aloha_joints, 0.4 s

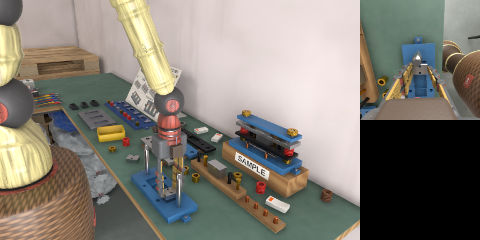R joints 4 5 39 115 -1 21 70, 428 -30 60, 0 0 -100, -96 -28 0, 46. Torso joints 303. Base. Camera 248 -696 570, 28 88 -38, 96 -29 2
[0.074, 0.090, 0.676, 2.003, -0.010, 0.366, 1.219, 0.35, 0.303, 0.000, 0.000, 0.000]

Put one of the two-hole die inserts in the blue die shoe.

[0.080, 0.105, 0.686, 1.995, 0.001, 0.346, 1.207, 0.26, 0.303, 0.000, 0.000, 0.000]
